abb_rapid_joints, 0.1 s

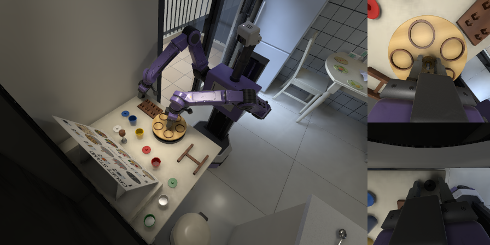R joints 162 11 -13 111 -21 -51 97, 469 -432 20, 9 -33 -94, -97 -24 0, 48. L joints 134 -11 48 65 -5 -78 19, 530 -104 71, 11 -14 -98, -80 -60 -1, 33. Torso joints 514. Base. Camera 1000 298 885, -52 -33 -79, -67 73 14
T_ROB_R: MoveAbsJ [162.4,11.0,-13.3,110.8,-20.6,-51.2,96.6], vmax, fine, tool0;
T_ROB_R: g_MoveTo 47.6;
T_ROB_L: MoveAbsJ [133.9,-10.7,48.5,65.4,-5.5,-78.1,18.7], vmax, fine, tool0;
T_ROB_L: g_MoveTo 33.0;
Set_torso [514.4];
Set_base [0.0,0.0,0.0];

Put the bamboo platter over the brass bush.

T_ROB_R: MoveAbsJ [161.7,10.9,-13.4,111.0,-21.1,-50.3,96.7], vmax, fine, tool0;
T_ROB_L: MoveAbsJ [133.6,-10.8,48.5,65.0,-5.5,-78.3,18.4], vmax, fine, tool0;
T_ROB_L: g_MoveTo 23.2;
